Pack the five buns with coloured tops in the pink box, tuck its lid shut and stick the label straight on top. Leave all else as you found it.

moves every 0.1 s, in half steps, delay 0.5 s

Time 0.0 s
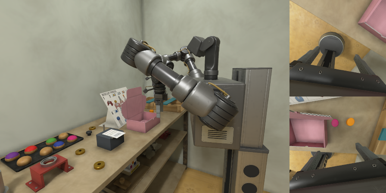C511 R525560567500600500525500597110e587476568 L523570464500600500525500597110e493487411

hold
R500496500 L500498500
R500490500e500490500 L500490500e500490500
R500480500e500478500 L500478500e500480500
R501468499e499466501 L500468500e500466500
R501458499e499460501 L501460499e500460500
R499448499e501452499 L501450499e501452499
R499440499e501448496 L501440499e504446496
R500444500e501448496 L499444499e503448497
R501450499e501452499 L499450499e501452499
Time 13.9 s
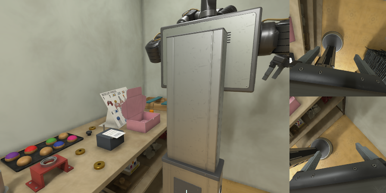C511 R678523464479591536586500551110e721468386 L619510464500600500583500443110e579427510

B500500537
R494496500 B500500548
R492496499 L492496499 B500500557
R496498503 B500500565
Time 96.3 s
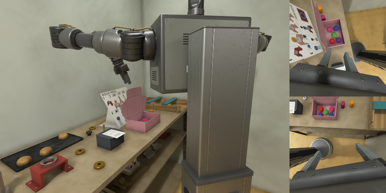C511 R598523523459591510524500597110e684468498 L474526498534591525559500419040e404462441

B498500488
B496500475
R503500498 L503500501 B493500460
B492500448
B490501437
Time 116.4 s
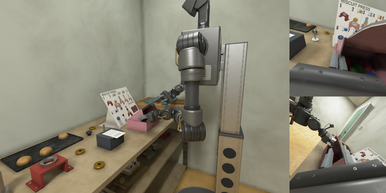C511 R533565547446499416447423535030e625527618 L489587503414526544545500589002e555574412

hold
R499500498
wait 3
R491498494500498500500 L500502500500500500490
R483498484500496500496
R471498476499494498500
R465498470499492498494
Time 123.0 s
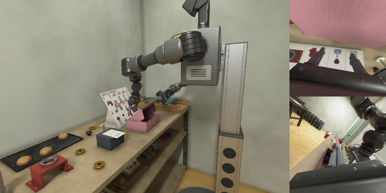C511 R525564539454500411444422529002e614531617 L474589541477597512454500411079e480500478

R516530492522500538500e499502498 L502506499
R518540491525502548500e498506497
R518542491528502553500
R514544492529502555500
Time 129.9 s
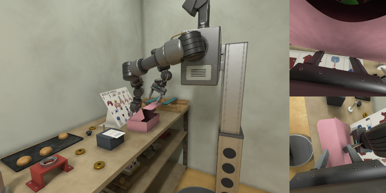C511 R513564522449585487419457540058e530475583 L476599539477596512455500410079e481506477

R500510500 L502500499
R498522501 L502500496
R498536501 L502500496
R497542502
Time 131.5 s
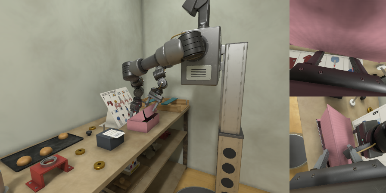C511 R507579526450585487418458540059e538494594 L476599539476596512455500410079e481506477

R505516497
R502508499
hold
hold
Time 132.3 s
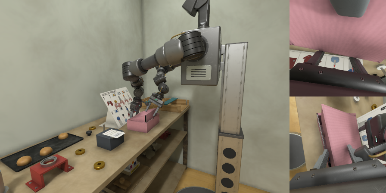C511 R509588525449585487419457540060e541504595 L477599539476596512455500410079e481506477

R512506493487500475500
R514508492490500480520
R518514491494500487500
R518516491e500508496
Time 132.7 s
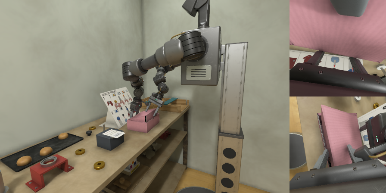C511 R509588525452586486417461540060e541503595 L477599539476596512455500410079e481506477

R516522492
R510524494
R505524497
R503522498499500498500
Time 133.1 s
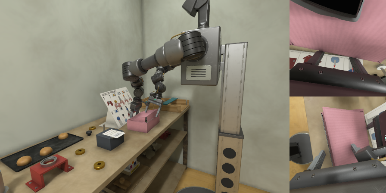C511 R511589524464591480413475543084e542502596 L477599539477596512455500410079e481506477

R502518499
R502514499
R502510499
hold
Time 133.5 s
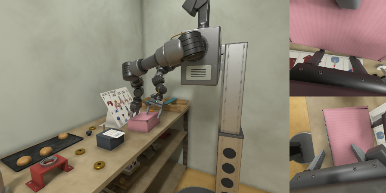C511 R513593523465591479413476543084e542504596 L477599539477596512455500410079e481506477

hold
R502504499 E502500
E519500
E546500
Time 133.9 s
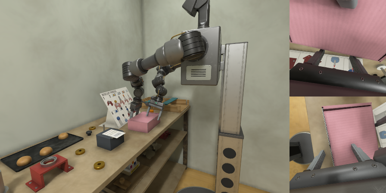C511 R513596523465591479413476543084e543507596 L477599539477596512455500410079e481506477

E574500
E584500
E572500
R502504499499500496500
hold
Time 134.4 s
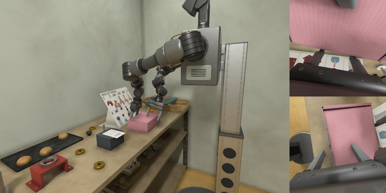C511 R513596523465591479413476543084e543507596 L477599539476596512455500410079e481506477

hold
hold
hold
hold
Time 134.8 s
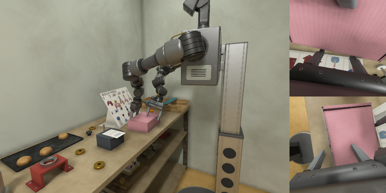C511 R513596523465591479413476543084e543507596 L477599539476596512455500410079e481506477

hold
R506494497 L498488500
R510480496 L496474501
R515458493 L494452501500498500500
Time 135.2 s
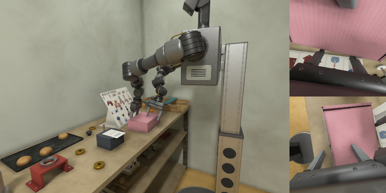C511 R513596523465591479413476543084e543507596 L477599539476596512455500410079e481506477

R517440495500502498492 L493438495502496498500
R524424510498504498500e489430510 L489428471511488494500
R526416532495510497477e507418531 L486432441521480490491
R525422563493516495500e543426566 L483452414528472487500
R520438584491520493484e577444584 L485476399532468485490
R521450602489522494500e605452594 L486494391535466482500
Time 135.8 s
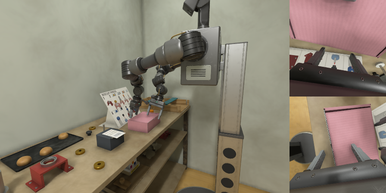C511 R515592522466592479413477543084e542505596 L476595539476596512456500410079e480503476

R520454608489522494493 L488498391535466482492
R520454608489524494500 L486496391532468485500
R518456607489524494500 L484492391530470485492
R518456607489524494500 L481486390528472487500
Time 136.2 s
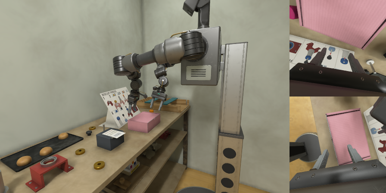C511 R520577528466592478415480549061e544491601 L474582530479596521466513407070e469498461

R518456605489522494500 L481480390528474487493
R518458598489522494500e611468532 L486482391527474489500
R517462588491520493500 L492488390527472489494
R511472567493514495500 L500496389528470487500
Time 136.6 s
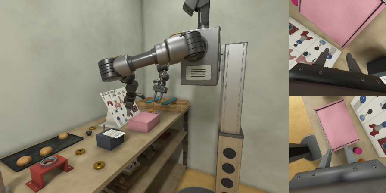C511 R523568548467591477423487562040e565482619 L471581509483591538490537407056e461504426

R507482543495508497500 L504504388530470487500
R503492520498504498500 L508510389530470487500e594482361
L512514391531468489500e594474381
L514516390533466488500e588466398
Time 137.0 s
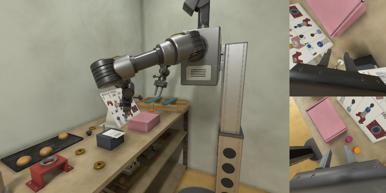C511 R526560568467591475433496574040e589476629 L468577488482584551510553416041e467506392

L512520392533466488500
L500526405531468489500
L492534418527472489500
L484532450519480493500
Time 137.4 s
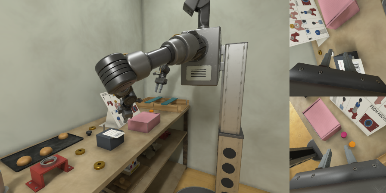C511 R528555578467591473438501579040e599474630 L468577466477575562531566431035e483505362

L480526479510490498500
L486514500504496499500
hold
L500500502
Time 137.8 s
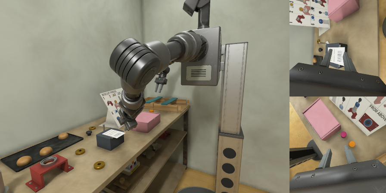C511 R528555578467591474438500579040e599474630 L470581446468564570549575455035e498499346

hold
hold
hold
hold
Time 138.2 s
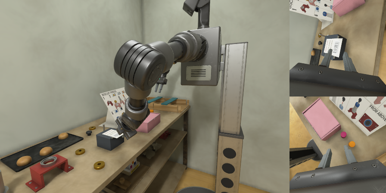C511 R528555578467591474438500579040e599474630 L467586439463558572555577466035e500501345

L500500502
hold
hold
R500500500
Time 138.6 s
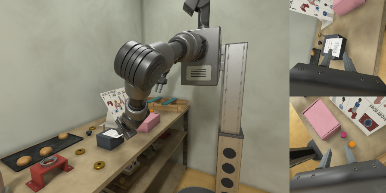C511 R528555578467591474438500579040e599474630 L467586439463558572555576466035e500501345

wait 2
L497508509
L493516517
L489524528
L485526529
L485526531500502500500
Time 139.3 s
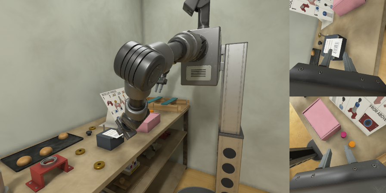C511 R528555578467591474438500579040e599474630 L467586440463558572555576466035e500501345

L487522529500502500494
L491510520
L496498511500500500478
L496486503
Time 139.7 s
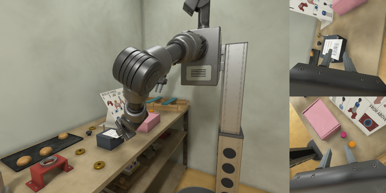C511 R528555578467591474438500579040e599474630 L466590443463558572555576466035e498504347

L496480503500500500484
L496482501
L498492500498500500500
hold
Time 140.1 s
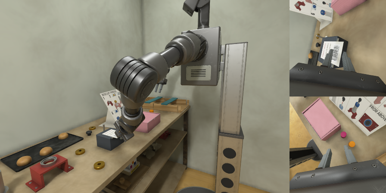C511 R528555578467591474438500579040e599474630 L463593448464558573555576466023e495510351

hold
hold
hold
hold
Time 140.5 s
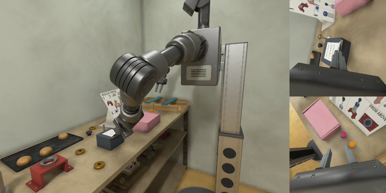C511 R528555578467591474438500579040e599474630 L462590449463558573554577466000e495508351

L500490500
L500480500
L500468500
L502462500
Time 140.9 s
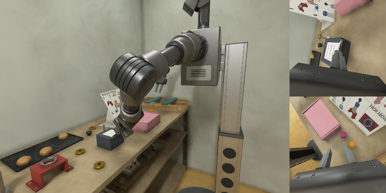C511 R528555578467591474438500579040e599474630 L462589448463558573554577466000e495508351

L502452500
L502446500
L504438497
L507432495
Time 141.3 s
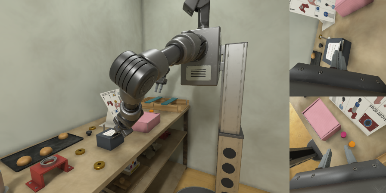C511 R528555578467591474438500579040e599474630 L462587449463558573554577466000e495507350

L511428492
L513428492
L511444494
L507464495
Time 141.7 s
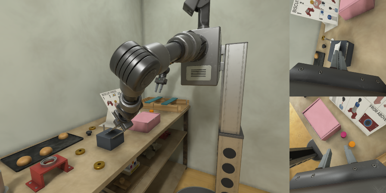C511 R528555578467591474438500579040e599474630 L463578448463558572554577466000e497501348

L504484497
hold
hold
R500504502502496500500 L504500512500504500500
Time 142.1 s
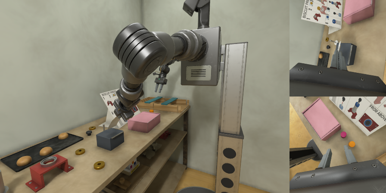C511 R528555578467591474438500579040e599474630 L465564447463558572554577466000e500493343

R501508506504492497496 L510500525500512500500
R502516512507482495500 L518500548500524500500
R501524516509472492486 L525502565500534500500
R501530520512464490500 L532502582500542500500
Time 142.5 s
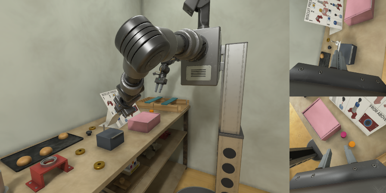C511 R528555578467591474438500579040e599474630 L466561447463558573554577466000e502490342

R502534524514460487500 L538504591500546500500e442536554
R502532524514462489500 L538502595500548500500
R504528522511466490500 L540502595500550500500
R503520516509474492500 L540502593500550498500
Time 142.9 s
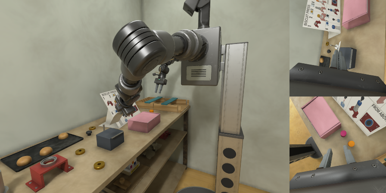C511 R528557579471592474432499574030e597474630 L468561452471558576550577460000e500492343

R502512512505484495500 L541502590500550498500
R501506504504492497500 L541502590500550500500
L539502589500550500500
R500500500 L539502589500550500500
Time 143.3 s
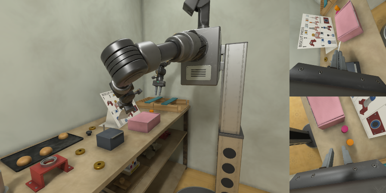C511 R529563583483596476417499556026e590474629 L474562467492558581538577449000e489499353

L539504587498548500500e446506625
L539504587500548500500e451500634
L537504587500548500500
L537504585500548500500
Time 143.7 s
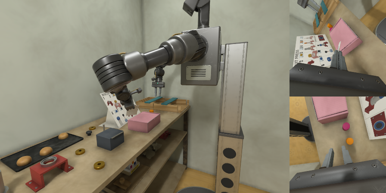C511 R529566585489597478411500545026e586474628 L482562487522558578517577438000e477506370

L536506583500548500500
L533516578500546500500
L530526568500540502500
L520530545500526502500
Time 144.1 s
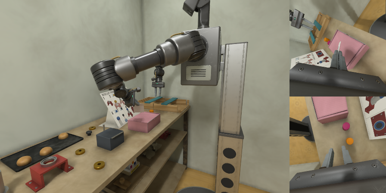C511 R529566585489597479411500545026e585474628 L490563504547558567496577436000e466508394

L510530523500514502500
L503520504
hold
hold
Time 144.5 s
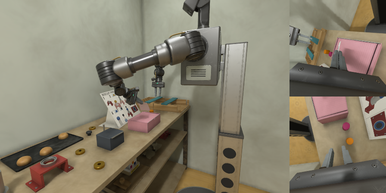C511 R529566585489597479411500545026e585474628 L496565520565558549477577441000e462506422

hold
hold
R496502490 L500508500
R490504477e479498493 L500518498
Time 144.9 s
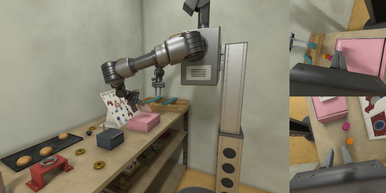C511 R529566585489597479411500545026e585474628 L498570525569558543470577443000e463506436

R476508453e453500484 L497528494
R465512435e436502478 L494530491
R455516414 L491534485
R452518405 L491534481
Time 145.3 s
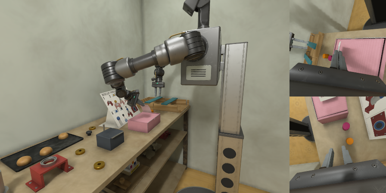C511 R529566585489597479411500545026e585474628 L498570525569558543470577443000e463507436

R451518401 L490536479
R449518401 L491534481
R451520401e409520438 L491534483
R451526403e412522434 L494532487e502510500
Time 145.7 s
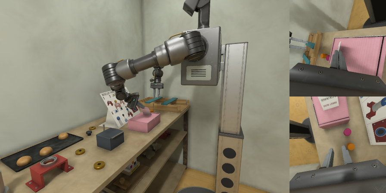C511 R524568576489597479411500545026e578474625 L498575524569558543470577443000e464509436

R458536416500502502500e427528437 L494528491e501508506
R464542429 L497522492e503506506
R476538451 L499520494e503510504
R485526472 L500514498498500500500e503508506
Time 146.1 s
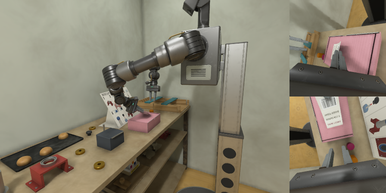C511 R515571557490597479411500545026e560478616 L496582520569558543471577443000e465511435

R494514487 L500510498
hold
hold
hold
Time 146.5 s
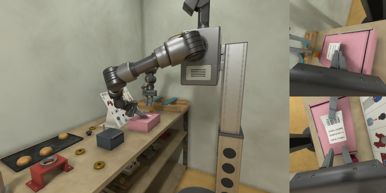C511 R507577542489597479411500546026e545483604 L495587518569558543471577443000e465513435

hold
hold
R497510496
R497522492
